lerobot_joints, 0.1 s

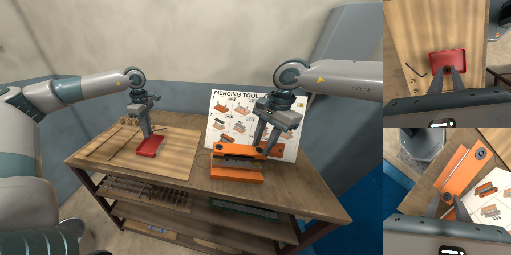R joints 113 25 -96 102 -69 89 -58, 563 -74 136, 0 0 -100, 74 67 0, 39. L joints 114 66 -102 110 -78 97 -35, 525 416 95, 1 0 -100, -98 -19 -1, 23. Torso joints 578. Base. Head 22 33. Camera 138 36 463, 77 30 -55, 37 -93 0
{"right_j1.pos": 113.1, "right_j2.pos": 25.5, "right_j3.pos": -96.4, "right_j4.pos": 101.5, "right_j5.pos": -69.2, "right_j6.pos": 89.4, "right_j7.pos": -57.6, "right_grip.pos": 31, "left_j1.pos": 114.3, "left_j2.pos": 66.3, "left_j3.pos": -101.5, "left_j4.pos": 110.1, "left_j5.pos": -77.8, "left_j6.pos": 96.7, "left_j7.pos": -35.5, "left_grip.pos": 18, "t1.pos": 577.8, "forward.pos": 0.0, "left.pos": 0.0, "turn_left.pos": 0.0, "pan.pos": 21.5, "tilt.pos": 33.4}

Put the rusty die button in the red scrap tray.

{"right_j1.pos": 110.2, "right_j2.pos": 25.6, "right_j3.pos": -92.4, "right_j4.pos": 101.4, "right_j5.pos": -71.1, "right_j6.pos": 92.4, "right_j7.pos": -95.1, "right_grip.pos": 31, "left_j1.pos": 114.3, "left_j2.pos": 66.3, "left_j3.pos": -101.5, "left_j4.pos": 110.1, "left_j5.pos": -77.8, "left_j6.pos": 96.7, "left_j7.pos": -35.5, "left_grip.pos": 0, "t1.pos": 578.0, "forward.pos": 0.0, "left.pos": 0.0, "turn_left.pos": 0.0, "pan.pos": 21.3, "tilt.pos": 33.5}
